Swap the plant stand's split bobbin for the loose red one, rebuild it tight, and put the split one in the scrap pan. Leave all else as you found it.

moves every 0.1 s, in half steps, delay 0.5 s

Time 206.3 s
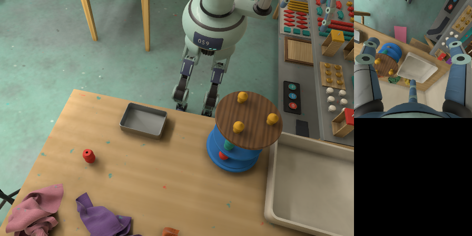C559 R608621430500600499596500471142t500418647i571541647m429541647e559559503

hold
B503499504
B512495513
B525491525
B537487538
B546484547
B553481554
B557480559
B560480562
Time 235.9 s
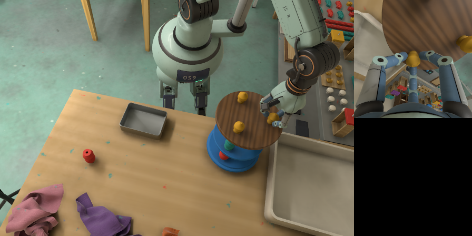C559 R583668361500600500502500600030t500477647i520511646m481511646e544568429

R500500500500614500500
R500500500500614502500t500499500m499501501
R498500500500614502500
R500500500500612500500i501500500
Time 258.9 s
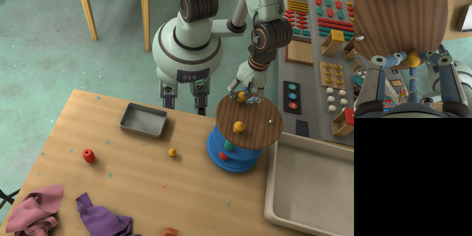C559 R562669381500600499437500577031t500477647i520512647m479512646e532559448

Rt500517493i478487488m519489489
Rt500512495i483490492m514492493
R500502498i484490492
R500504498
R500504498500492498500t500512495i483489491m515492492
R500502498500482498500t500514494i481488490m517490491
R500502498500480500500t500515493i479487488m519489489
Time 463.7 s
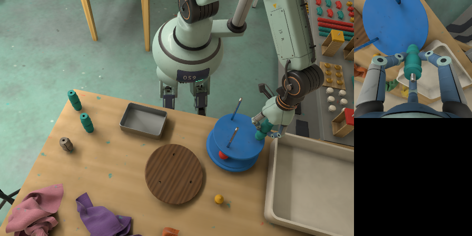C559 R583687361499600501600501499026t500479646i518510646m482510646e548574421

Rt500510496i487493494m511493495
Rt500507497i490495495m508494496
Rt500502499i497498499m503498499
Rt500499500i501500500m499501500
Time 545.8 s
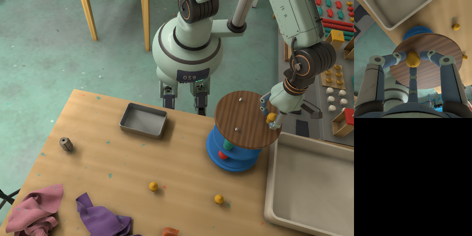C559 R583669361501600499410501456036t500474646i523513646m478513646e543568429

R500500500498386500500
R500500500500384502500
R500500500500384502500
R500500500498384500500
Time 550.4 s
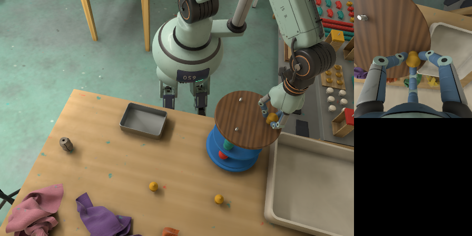C559 R583669361501600499573498432027t500479646i520511646m482511646e544568429

R502500498500582500500
R502498498500542500500
hold
hold
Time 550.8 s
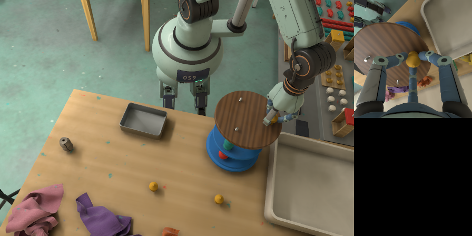C559 R583669361501600499503499400027t500479646i519511646m482511646e544568429

Rt500511496i488493494m513492494
Rt500517492i480488488m521487488
Rt500521489i476486485m525485484
R500502500
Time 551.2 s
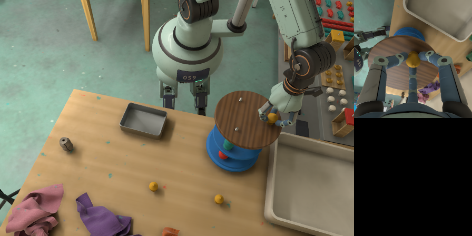C559 R583669361501600499465499406027t500479646i519511646m481510646e544568429

R498502500500502500500
R498502500500518500500i476486485
R498502500500536500500
R500502500500544500500
R500502498500546500500
R498502498500542500500
R498502500500538500500
R498502500500532500500
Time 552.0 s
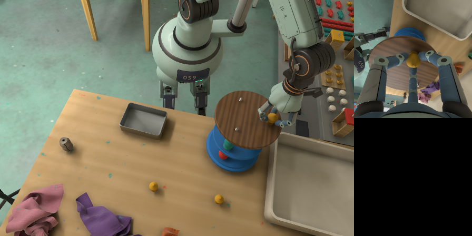C559 R583669361501600499460500408025t500480646i519510646m482510646e544568429

R500502498500528500500
R500502498500526500500i473489485m521483486
R500502498500524500500
R498502498500522500500
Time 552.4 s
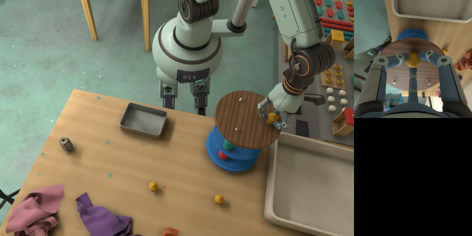C559 R583669361501600499430500429025t500480646i520509646m483511646e544568429

R498502498500520500500
R498502498500518500500i472491485
R500502498500518500500
R500502498500518500500m520482486
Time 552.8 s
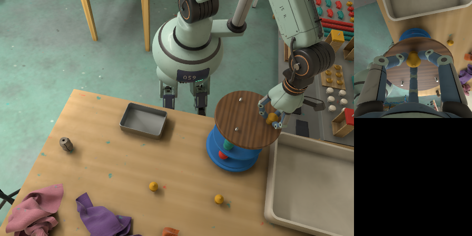C559 R583669361501600499416500445025t500480646i520509646m484511645e544568429

R498502498500516500500
R498502498500516500500m519481486
R498502498500516500500i471492485
R498502498500514500500
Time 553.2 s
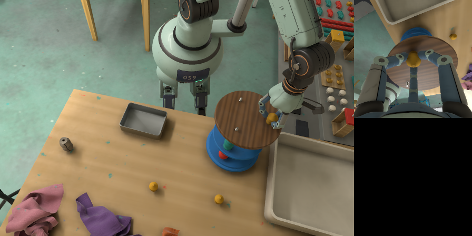C559 R583669361501600499410501456025t500480646i521508646m484511645e544568429

R498502498502514500500i471493484m519480486
R498502498502514500500
R498502498500512500500
R498502498500512500500t501520490i470495484m518479486
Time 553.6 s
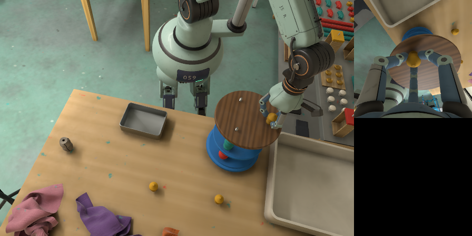C559 R583669361501600499405501468025t500480646i521508646m484512645e543568429

R498502498500510500500
hold
R498502500500504500500t501521489i470496484m518477485
hold
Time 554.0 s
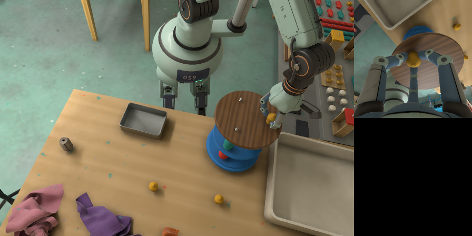C559 R583669361501600499403501476025t500480646i521508646m484512645e544568429

hold
Rt501516492i478495489m517485489
Rt500506498i493498497m505494497
Rt500499500i501500500m499500500
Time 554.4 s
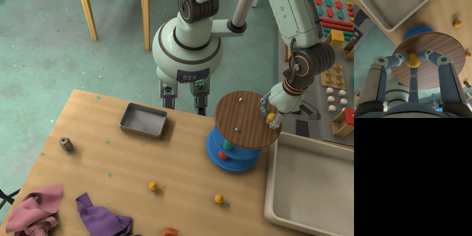C559 R583669361501600499402501482025t500480646i520508645m484512646e544568429

Rt500497500i503501500m497501500
Rt500496500i504502500m496502500
Rt500491499i508505500m491504500
Rt500493500i506504501m492503501
Ri503503501
R500498500m498500501
hold
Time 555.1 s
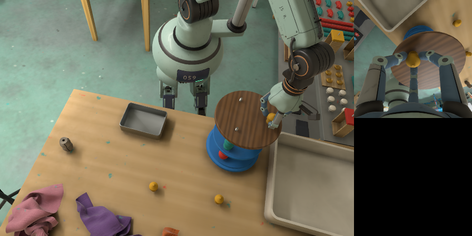C559 R583670361501600499402501483031t500476647i521511645m482513646e544568429

R500496500
hold
hold
hold
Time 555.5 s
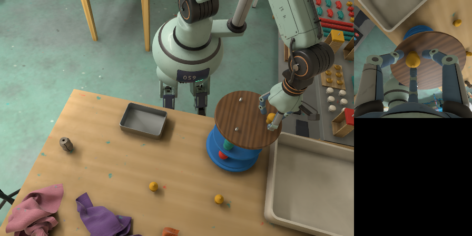C559 R583670361501600499402501483046t500469646i527515646m474516647e544568429

R500500498t500505500i496498500m505497500
R502500498
Rt500505500i496498500m505497500
Rt500505500i496497500m505496499
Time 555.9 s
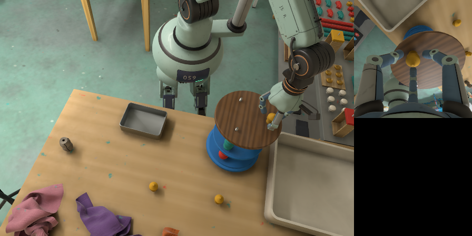C559 R583669361501600499402501483046t500469647i527516646m474516647e543568429

Rt500505500i496497500m505497499
Rt500505500i496497500m505497500
Rt500505500i496498500m500499500
Rt500501500i499500500m501499500
R498502500t500508496i490494495m512493494
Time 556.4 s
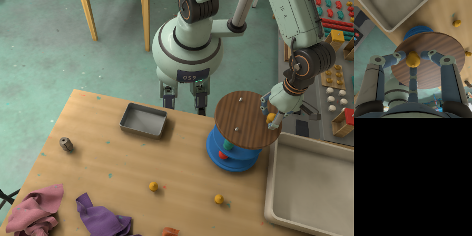C559 R583669361501600499402501483034t500475647i522513646m479512647e544568429

R496504499500502500500t500515493i482489490m520488489
R498504500500512500500t500516493i482489490m520488489
R498502500500522500500t500517492i481490490m520488489
R498502500500524500500t500519491i478489488m522487487
R498502498500524500500t500521490i475489486m523485485
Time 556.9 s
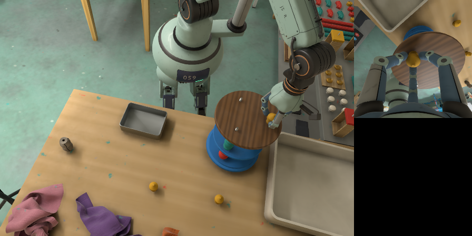C559 R583669361501600499402501483029t500478647i520512647m480512647e544568429

R498502498500522502500t500521489i473490485m523483484
R498502498500520502500m522482484
R498502498500518500500i472492485
R498500498500516500500
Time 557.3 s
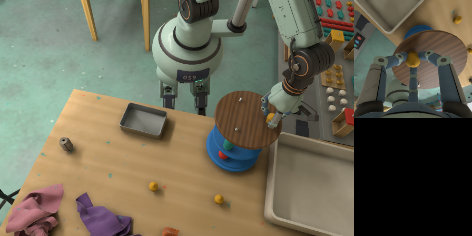C559 R583669361502600499400502491026t500479647i519509646m483511646e543568429

R498500498500516500500i471494485m520480485
R498500498500516500500
R496500497500514500500i470495484m519478484
R496500497500512500500i469496484m518477484
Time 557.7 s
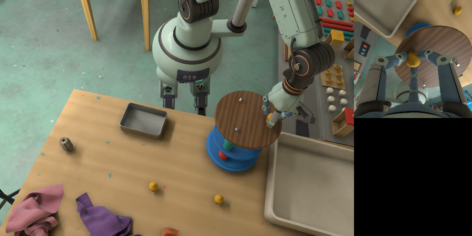C559 R583669361501600499400501508025t500479646i521507646m485513646e544568429

R498500500500512500500
R498500500500510500500i470498485m519475484
R498500502500508500500
Ri470500486m518474484
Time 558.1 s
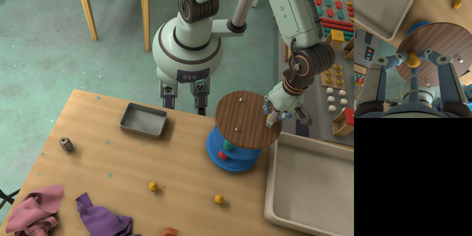C559 R583669361501600499402501518025t500479646i521506646m486514646e544568429

hold
Rt501521489i469502485m518472483
Rt501516492i476498489m517480487
Rt500506497i492499497m505493497
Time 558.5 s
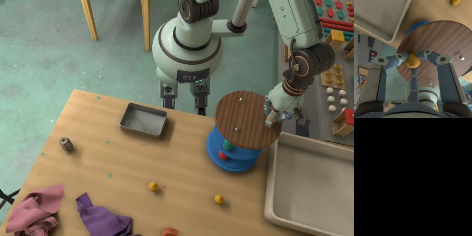C559 R583669361501600499403502524025t500479646i520505645m485514646e544568429

Rt500499500i502498500m499501500
Rt500498500i504499500m497502500
Rt500497500i505499500m495503500
Rt500493499i508504500m490503500
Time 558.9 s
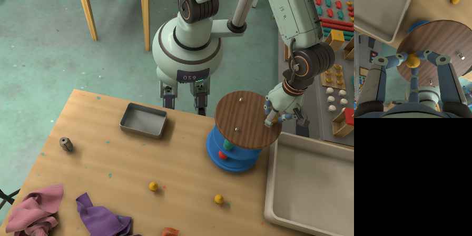C559 R582669361501600499403502525025t500478646i517510645m485513646e543568429

Rt500493500i506506501m492501501
Rt500496500i503506501m494500501
hold
R500498500i500502500
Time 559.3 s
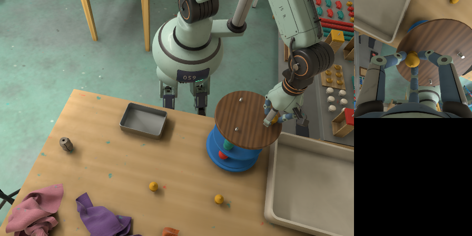C559 R582669361501600499403502526032t500475647i522508646m482515646e543568429

hold
R500498500
hold
hold
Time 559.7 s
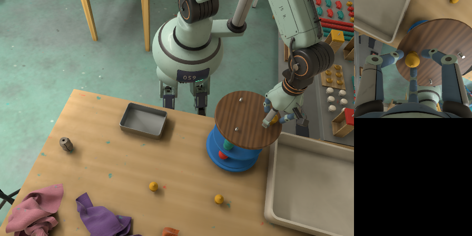C559 R582669361501600499404502526045t500469646i527514646m474516647e543568429

hold
R500478500
R500456498500498500500
R494446497500496500500
R485450494502492500500
R460460482502484500500
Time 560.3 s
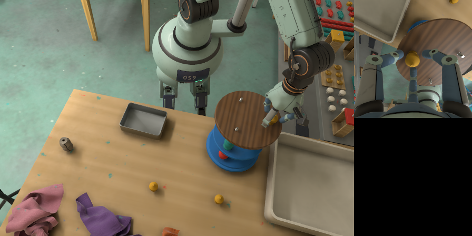C559 R582669361501600499404502526046t500469646i527515646m474516647e543568429

R433476473500478500500
R414496466500474502500
R408512463500470502500
R408526461500464500500
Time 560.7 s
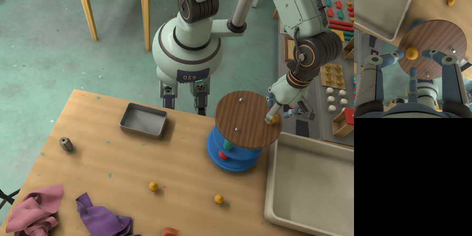C559 R581659360501600499403502523046t500469646i527515646m474516647e541566432

R406532461500462502500
R410536463500462502500
R410540463498458502500
R412544464498458502500
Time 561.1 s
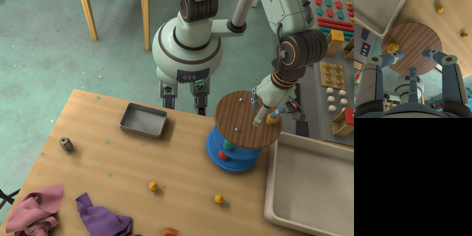C559 R564657353501600499400501504046t500469646i527515646m474516647e536565431

R412546464500456502500
R414550464500456500500
R418552466500456500500
R418556466498456502500
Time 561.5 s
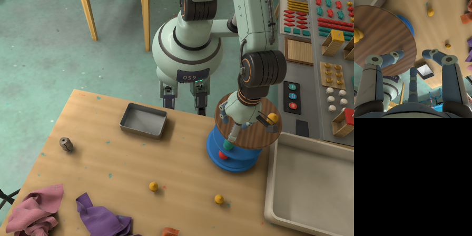C559 R544665345501600499403501474046t500469646i527515646m474516647e532568425

R420560467498458502500
R423562469500460502500
R425564470500460502500
R429568470498460500500
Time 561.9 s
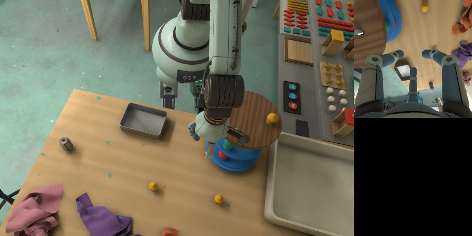C559 R525675337501600500417501444046t500469646i527515646m474516647e526574415

R433572473498462500500
R439578475500466502500
R446584478500470502500
R460586484498474502500
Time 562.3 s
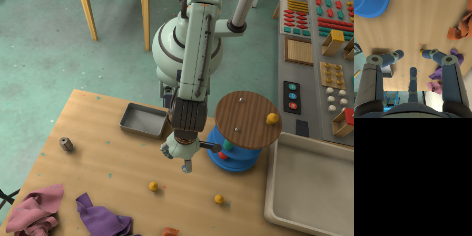C559 R507689330500600500439500421046t500469646i527515646m474516647e518584405

R471586488498476500500
R487564494500486500500
R496544499500494502500
R502520502
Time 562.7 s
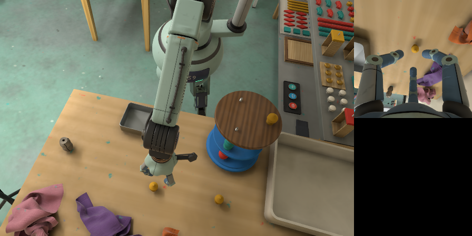C559 R494706325500600500461500408046t500469646i527515646m474516647e511596395

R502506502498500500500
R500500500
hold
R500504500
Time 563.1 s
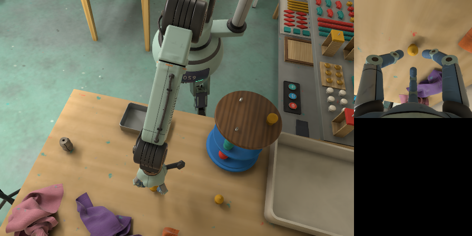C559 R490721323499600500473500404046t500469646i527515646m474516647e508606390

R500520500
R500540500500502500500
R500546500
R500540500
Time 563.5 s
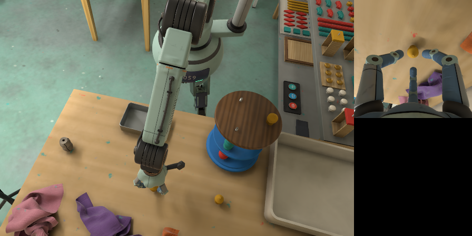C559 R490722323500600499473499404046t500469646i527515646m474516647e508606390

R500522500
hold
hold
hold
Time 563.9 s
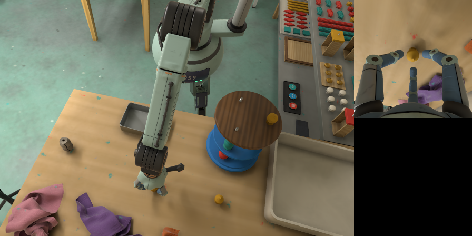C559 R490728323500600500472500404046t500469646i527515646m474516647e507609388

Rt500511500i490495500m509494500
Rt500503499i496498499m504497498
Rt500503500i497499500m503497500
Rt500504500i496498500m504497500
Rt500504501i497498501m503498501
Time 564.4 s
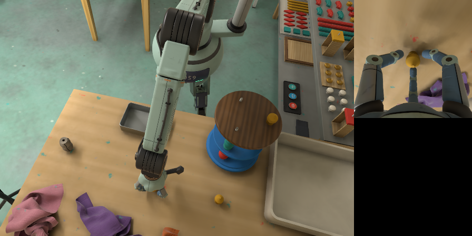C559 R490732323500600499472499404046t500469646i527515646m474516647e507612387

Rt500504500i496498500m504498500
Rt500502499i497498499m503498499
Rt500505497i493496496m507496496
Rt500508496i490494494m511493494
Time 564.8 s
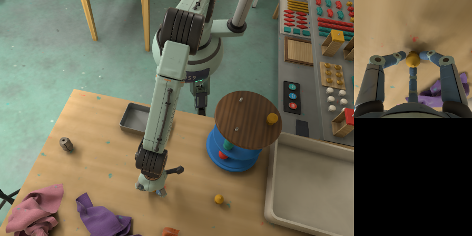C559 R490732323500600499472499404035t500474646i522513646m479512646e507612387

Ri490494495
Ri491495496m510495495
hold
hold
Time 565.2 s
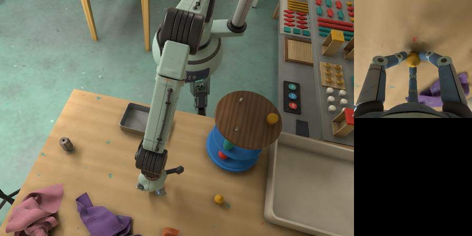C559 R490732323500600499472499404029t500477647i520511647m481511647e507612387

hold
hold
hold
R502474500500492500500
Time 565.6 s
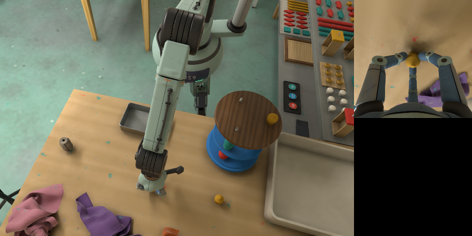C559 R490732323500600499472499404027t500478646i519511646m482510646e507612387

R505448505500484500500
R518424517500464500500
R533412527500446500500m509494496
R544410534500434500500
R549412539502424500500
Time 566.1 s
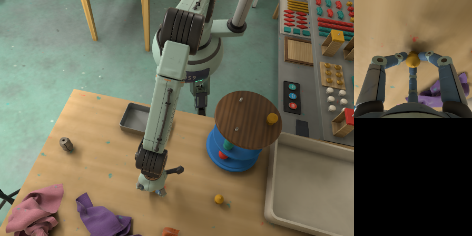C559 R490731323500600500473499404027t500478646i519511646m482510646e507612387

R553418544502418500500
R556418546502412500500
R558422546502408500500
R558426546502406500500
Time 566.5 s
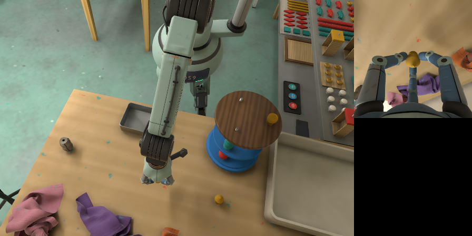C559 R495714327499600499504499400027t500478646i519511646m482510646e510600393

R560426549502404498500
R562426551502400498500
R564430551502400500500
R564432551500402500500
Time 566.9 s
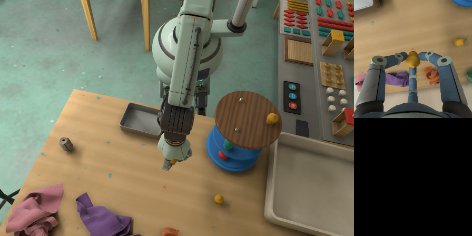C559 R508694338499600499570500428027t500478646i519511646m482510646e519580408

R566434551500402500500
R567436554502402500500
R569438556502404500500
R571444556502410498500
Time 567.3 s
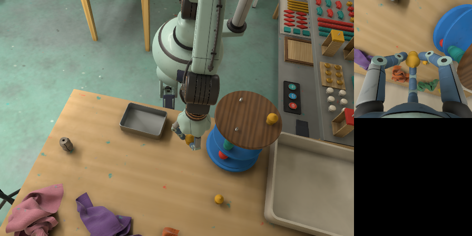C559 R522678349499600499600501495027t500478646i518511646m482510646e525569423

R575448559502412498500
R574456561502418500500
R571472558502428500500
R567490556502438498500
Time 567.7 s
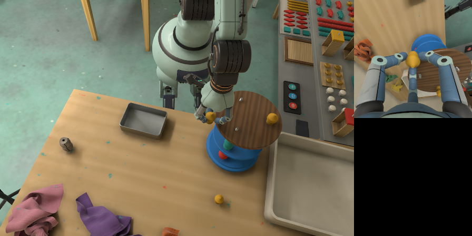C559 R537664361499600498578502563027t500478646i518511646m482510646e529562439

R555518542502448498500
R537542527500460498500
R518548513500474498500
R505540505500486500500
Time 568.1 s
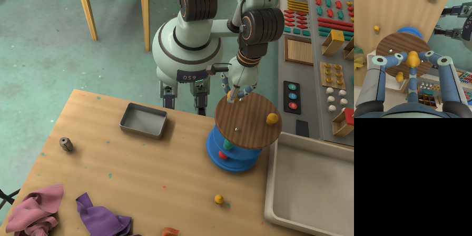C559 R553654375499600499527502596027t500478646i518511646m482510646e529558452

R500522500500494500500
R500508500
hold
hold
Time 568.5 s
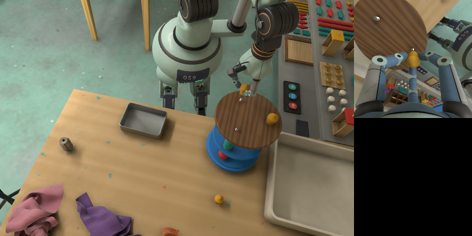C559 R561661381500600499496501600027t500478646i518511646m482510646e530558452

R500502498
R502508498
R502510498
R500508500
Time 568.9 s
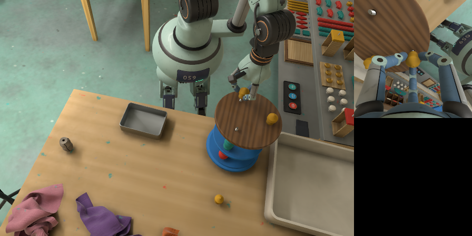C559 R561664381500600499493501600027t500478646i518511646m482510646e531558451

R500506500
R500508500
hold
hold
hold
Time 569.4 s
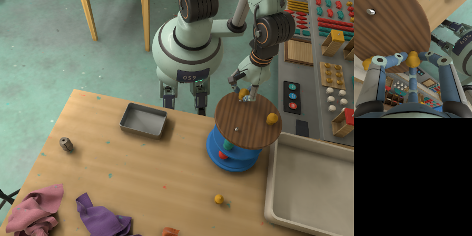C559 R562666381500600499493501600027t500478646i518511646m482510646e531559450

R500502500
R500506500i492494496m509493495
R500508500
R500506500500508500500
